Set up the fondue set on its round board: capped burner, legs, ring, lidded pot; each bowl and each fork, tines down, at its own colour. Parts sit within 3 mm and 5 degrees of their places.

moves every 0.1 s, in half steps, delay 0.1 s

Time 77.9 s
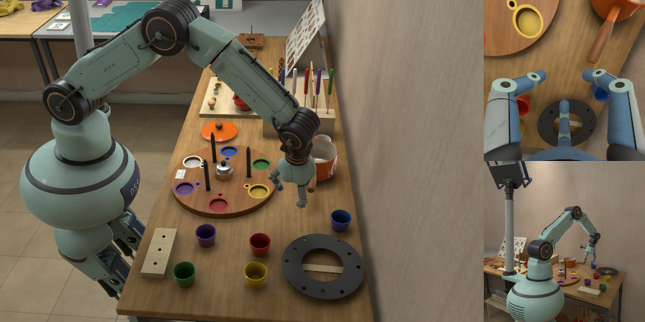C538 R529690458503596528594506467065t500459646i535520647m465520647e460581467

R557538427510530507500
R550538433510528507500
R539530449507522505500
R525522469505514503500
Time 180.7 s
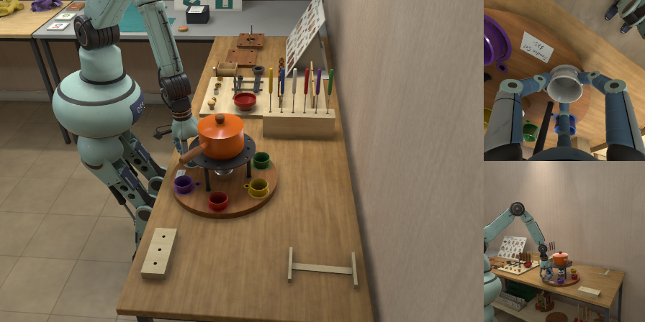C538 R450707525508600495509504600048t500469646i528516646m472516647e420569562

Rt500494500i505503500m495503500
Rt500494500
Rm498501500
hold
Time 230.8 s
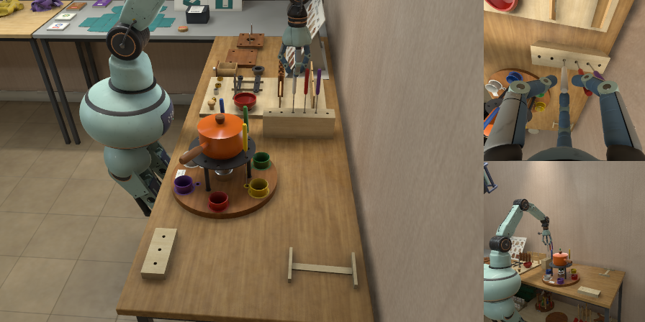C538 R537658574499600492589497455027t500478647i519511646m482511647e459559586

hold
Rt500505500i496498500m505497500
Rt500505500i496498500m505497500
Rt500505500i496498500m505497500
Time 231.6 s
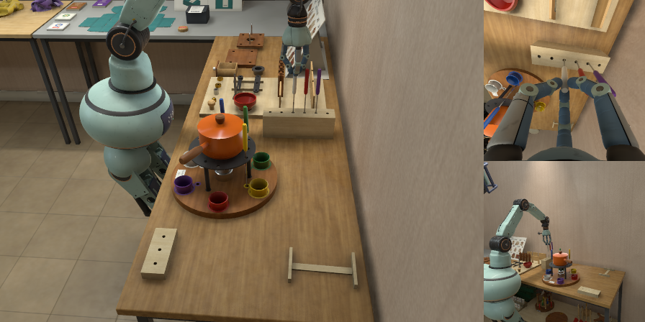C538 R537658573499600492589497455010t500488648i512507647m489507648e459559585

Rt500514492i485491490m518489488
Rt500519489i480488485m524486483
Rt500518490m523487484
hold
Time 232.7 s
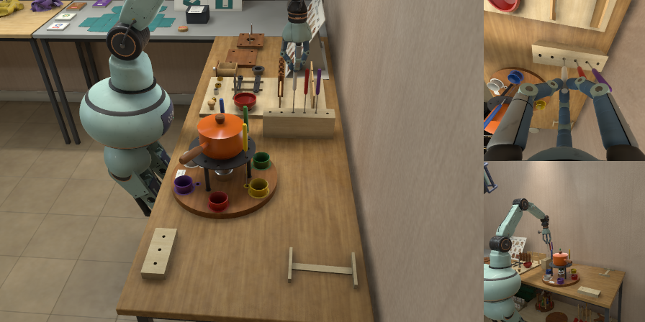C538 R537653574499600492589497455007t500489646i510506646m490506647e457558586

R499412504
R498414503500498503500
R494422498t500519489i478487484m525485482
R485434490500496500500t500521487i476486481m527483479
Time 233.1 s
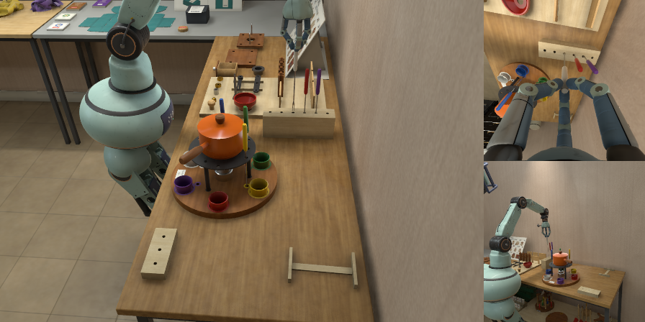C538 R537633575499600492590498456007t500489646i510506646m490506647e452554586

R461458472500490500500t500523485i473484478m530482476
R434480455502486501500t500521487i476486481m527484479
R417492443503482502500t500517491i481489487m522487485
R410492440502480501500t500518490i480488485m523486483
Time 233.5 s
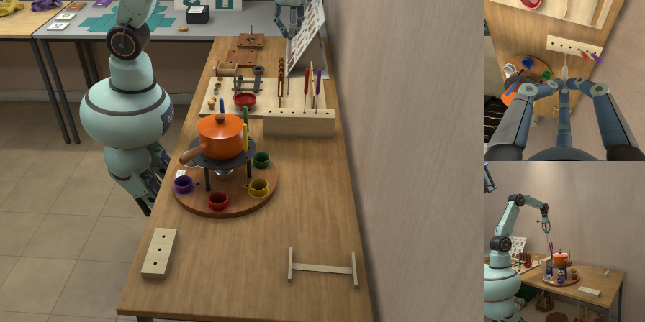C538 R529625569499600492592498461006t500489646i510506645m490505646e444549585

R406492443502480501500t500520488i477486483m526484480
R405492447502480501500t500523486i475485480m529483477
R404492449502480501500t500524485i474484479m530482476
R404492451502480501500
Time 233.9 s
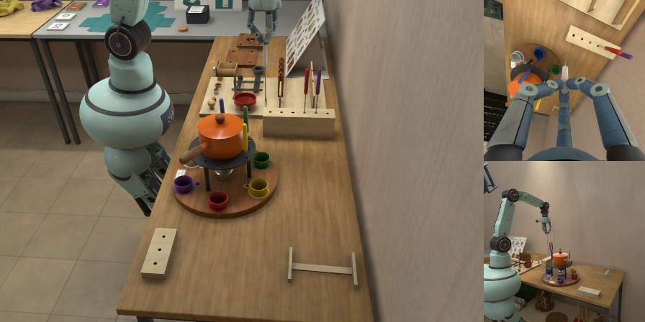C538 R509624557500600494597498476006t500489646i510506645m490505647e427542585

R402490452502480501500
R402492452502480501500
R404494449502480501500
R409496442500480503500
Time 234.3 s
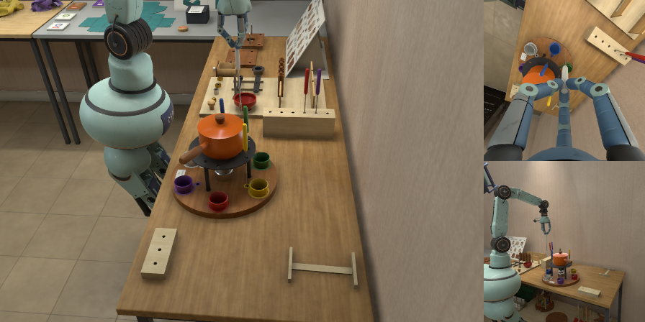C538 R487622546501600496600498491006t500489646i510506645m490505647e412539589

R412500434500480503500
R419506427502480501500
R431512421502480501500
R444516423500482503500
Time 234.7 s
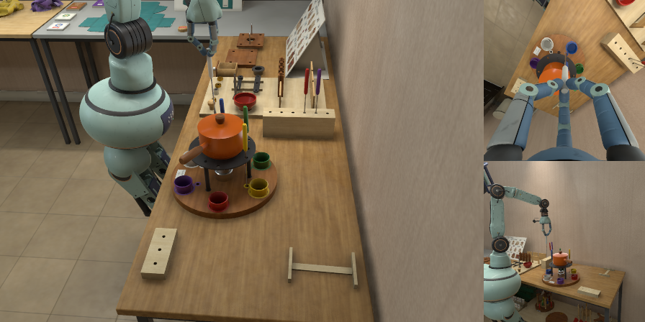C538 R468622533502600498600498506006t500489646i510506645m490505647e407538593

R463520439499488502500
R479518458499492502500
R489510477
Rt500518490i479488485m523485483
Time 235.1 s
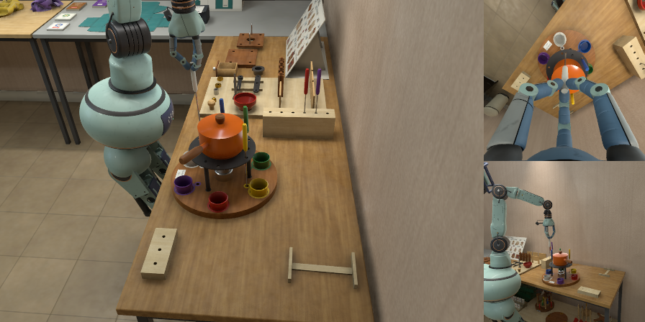C538 R459626520502600500599498517006t500489646i510506645m490505647e411539589

Rt500517491i481489487m522486485
hold
hold
R500502500497500500500
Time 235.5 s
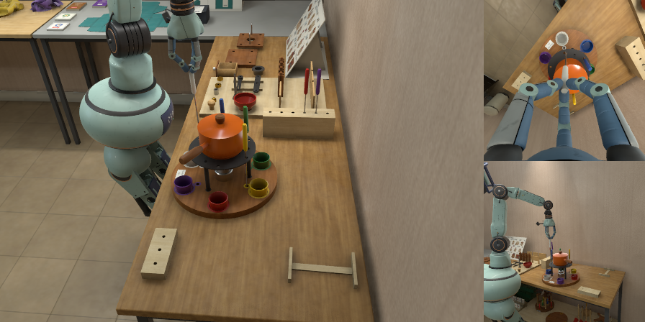C538 R459626519501600499599499517006t500489646i510506645m490505647e411539588

R500502500493500500500
R500500503494500501500
R500500503
hold
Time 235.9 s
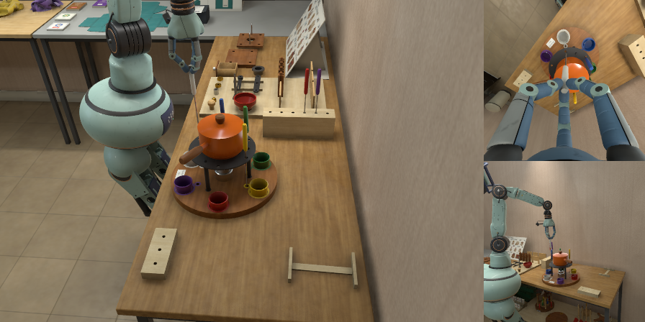C538 R459626519501600496599500517006t500489646i510506645m490505647e410539589

hold
R499502494
R499504492
R499504494
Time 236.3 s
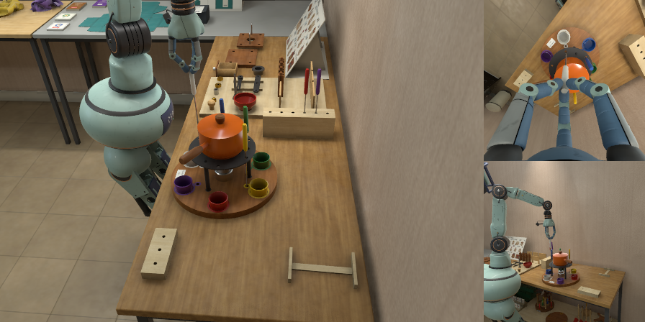C538 R458627518501600496599500517006t500489646i510506645m490505647e411539589

R500504500
R500510500
R500514500
R500510500
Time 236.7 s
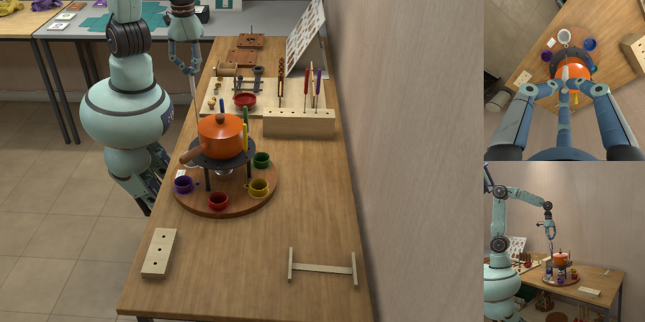C538 R458628518501600496599500517006t500489646i510506645m490505647e411539588

R500504500
hold
hold
R503514502
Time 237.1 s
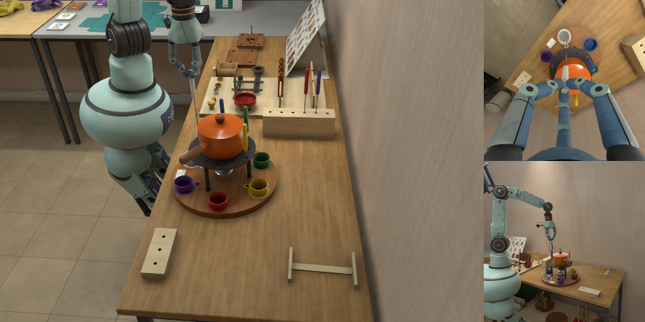C538 R458629518501600496599500517006t500489646i510506645m490505647e411539588

R505530503499500502500
R502542504
R503544502497500500500t499517490i482488487
R502550501
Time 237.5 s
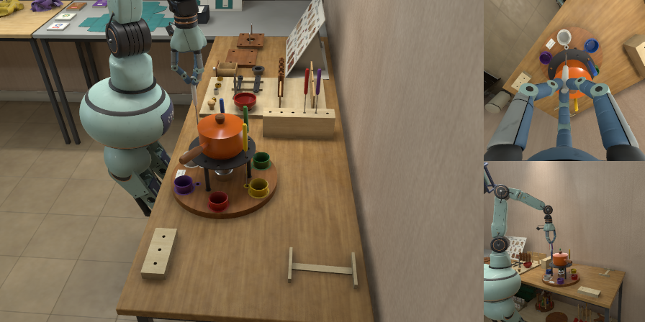C538 R459636518500600495599501517006t500489646i510506645m490505647e412539587

R500552500
R500554500
R500552500t499520489i479487485m525485481
R500544500t499517490i482488487m523487483
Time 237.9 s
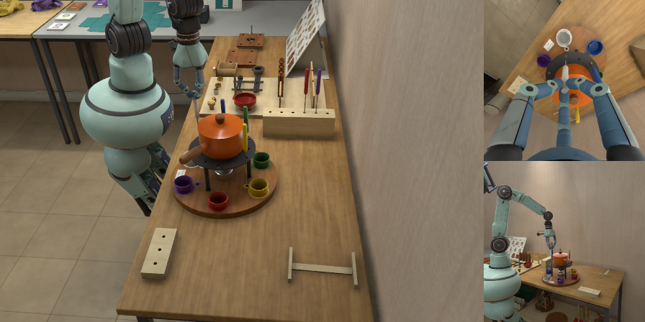C538 R459649519500600494599501517006t500489646i510506645m490505647e417540582

R500532500t499518489i481487486m524486482
R499518502t499517490i482488487m522486484
R499506502t499517490
Rt499517490
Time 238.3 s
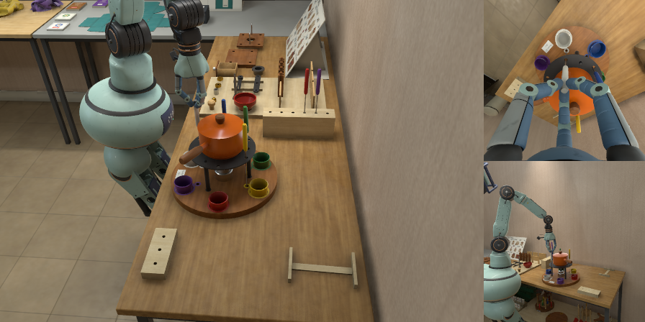C538 R459654519500600494599501517006t500489646i510506645m490505647e418540580

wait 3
R497500500
R497502500
R500504500
R500510500
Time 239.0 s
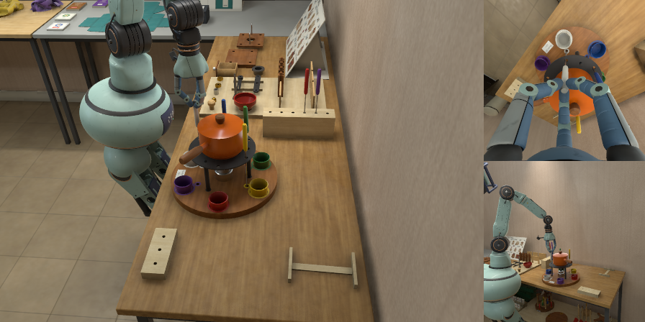C538 R459654519500600494599501517006t500489646i510506645m490505647e418540580

R500514500
R500510500
Rt499518490i481488487m524486483
Rt499521488i478486484m526484480
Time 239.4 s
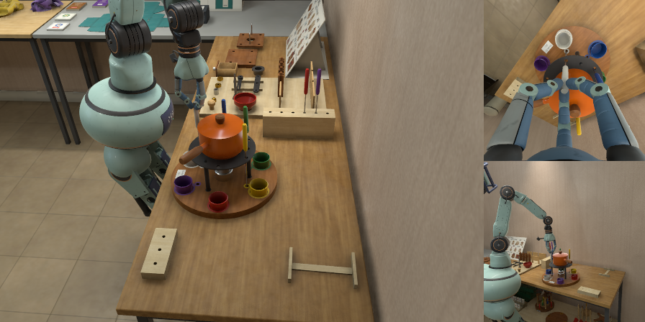C538 R459655519500600494599501517006t500489646i510506645m490505647e418541579

Rt499523486i476485481m529483477
Rt499524485i474484480m530482475
R500498500t499524485
R500492500t499524485
R500492500t499521487i477486483m527483478
Rt499517491i482488488m522486484
R500498500t499517491
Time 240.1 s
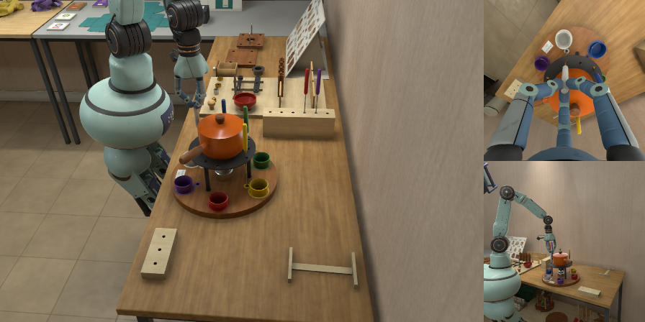C538 R459654519500600494599501517006t500489646i510506645m490505647e418540580

Rt499517491
Rt499518490
R500498503t499518490
R502498504t499518490
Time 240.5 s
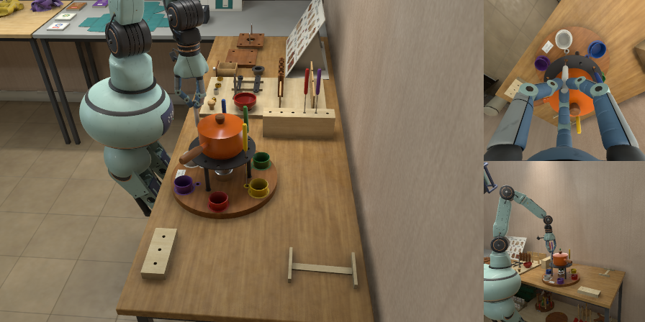C538 R459654519500600494599501517007t500489647i510506646m490505647e418540580

R502500504t499518490
R502504501t499518490
R500510500t499518490
R500516500t499518490
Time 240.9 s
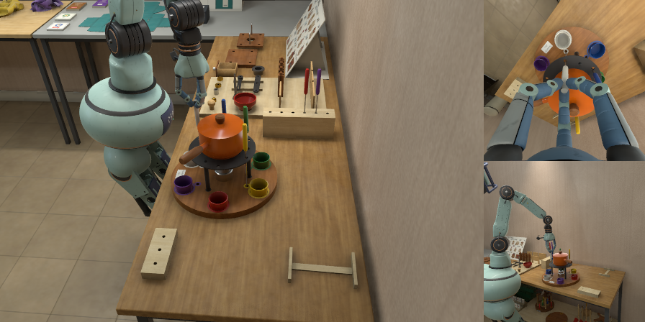C538 R459654519500600494599501517007t500489647i510506646m490505647e418540580

Rt499518490
Rt499519489i480488486m523486483
Rt499521488i478487484m526484480
Rt499523486i475485481m528483477
Rt499524485i474484480m530482476
R500498500t499524485
R500492500t499524485
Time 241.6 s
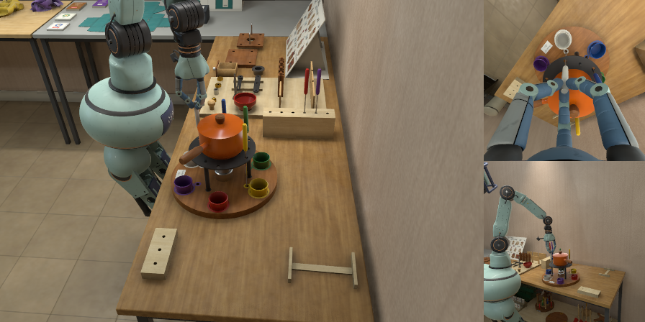C538 R459655520500600494599501517006t500489646i510506645m490505647e418540579

R500492500t499522487i477486483m527483479
Rt499517490i482489488m522486484
Rt499517490
Rt499518490
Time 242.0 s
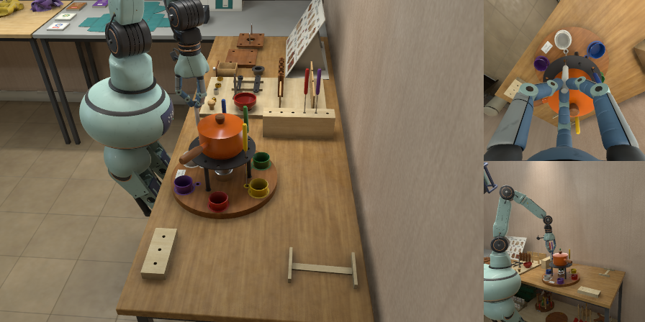C538 R459654520500600494599501517006t500489646i510506646m490505647e418540580

R498498499t499518490
R497498498t498518490
R497498498t498518490
R500502497t498518490
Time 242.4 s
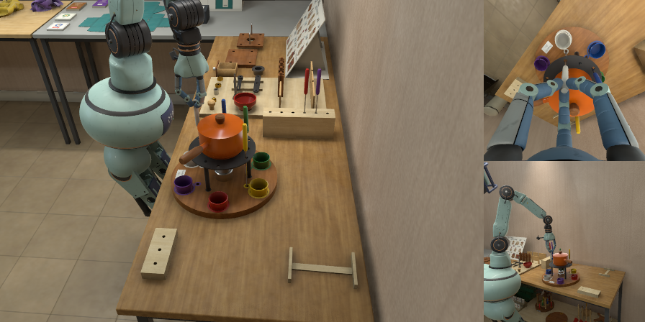C538 R459654519500600494599501517006t500489646i510506646m490505647e418540580

R500504497t498518490
R500510500t498518490
R499514502t498518490
R500510500t498518490
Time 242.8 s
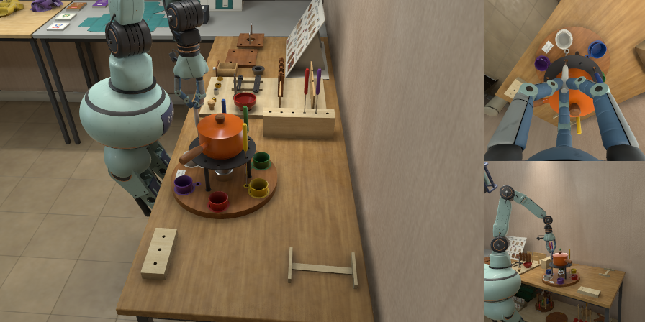C538 R459655519500600494599501517006t500489646i510506646m490505647e418540579

R500508500t498519489i481488486m523485482
Rt498521488i478486484m526484480
Rt498523486i476485482m528483477
R499506502t498524484i475484480m529482475
R499498502t498524484
R499492502t498524485
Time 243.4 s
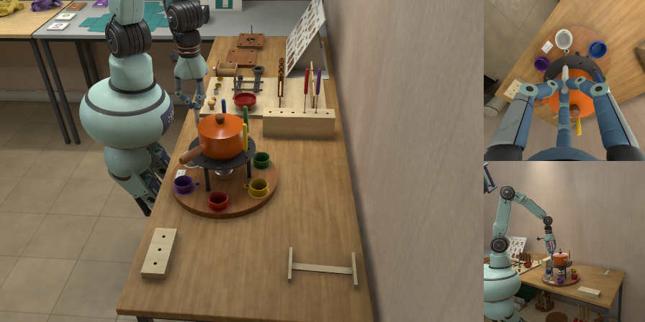C538 R459655519500600494599501517006t500489646i510506645m490505647e418541579

R500492500t498522487i477486483m527484479
Rt498517490i482489488m522486484
R500498500t498517490
Rt498518490
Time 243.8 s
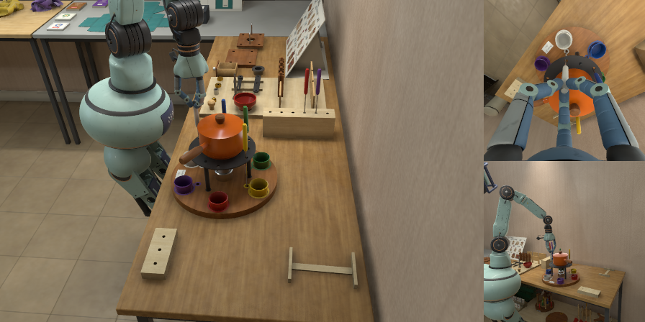C538 R459654519500600494599501517006t500489646i510506645m490505647e418540580

Rt498518490
Rt498518490
R502500501t498518490
Rt498518490
R502504501t498518490
R500510500t498518490
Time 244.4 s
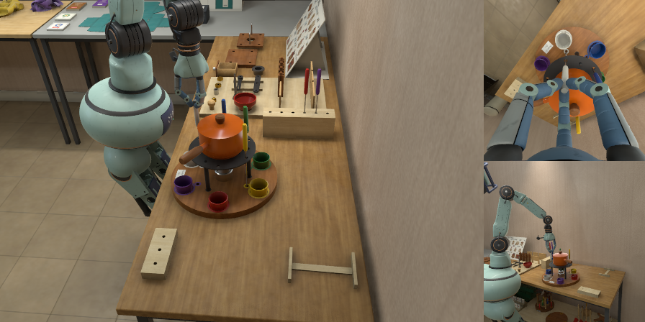C538 R459654519500600494599501517006t500489646i510506646m490505647e418540580

R500514500t498518490
R500510500t498518490
Rt498518490
Rt498518490
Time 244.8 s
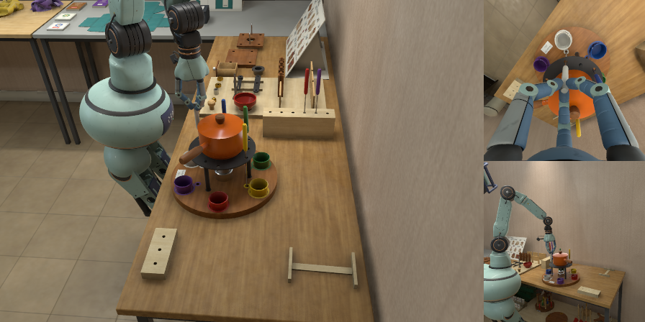C538 R459656519500600494599501517006t500489646i510506646m490505647e419541579

Rt498518490
R500502500t498518490
R498508499t498518490
R498512499502500501500t498518490
R498510499t498518490
Rt499514493i486491492m517489489
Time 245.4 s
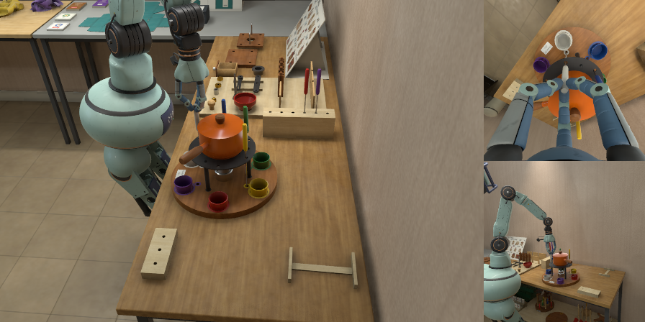C538 R459658519500600495599501517006t500489646i510506646m490505647e420541578

Rt500505498i495497498m506496497
Rt500499500i501500500m499500500
Rt500497500i503502500m497501500
Rt500495499i504502499m496502499
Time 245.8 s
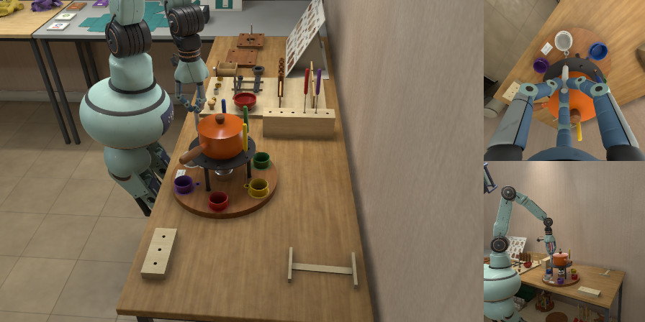C538 R459658519499600495599501517009t500488647i511506646m489506647e420541578

Rt500495499i505503500m495504499
Rt500496500i503502501m496503500
Rm498502500
Rt500497500i503502500m497502500
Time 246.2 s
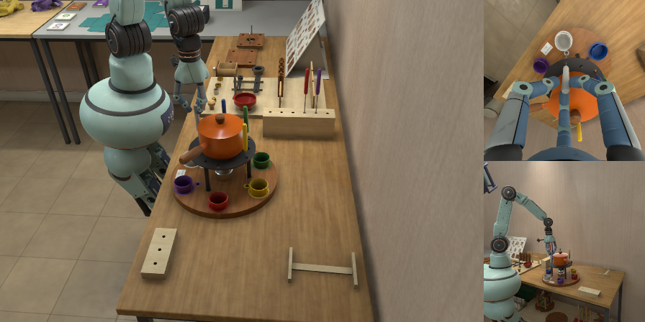C538 R459658519499600495599501517020t500482646i516509646m484509646e420541577

R500494500t500497500i502501500
R500488500i502501500
R500474500
R505460503
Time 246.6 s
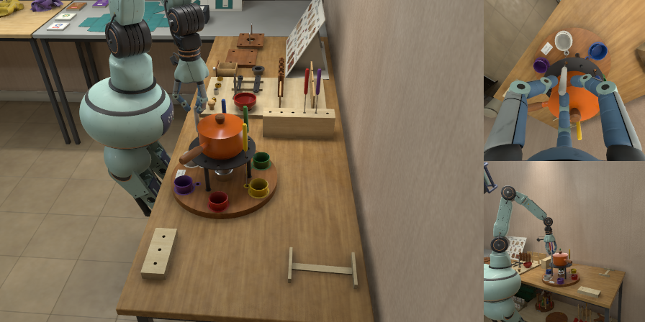C538 R459657519499600495599501517025t500479646i518510646m482510646e419541578

R527460517500508500500
R552468530500516500500
R574476541500520500500
R586480549501524498500
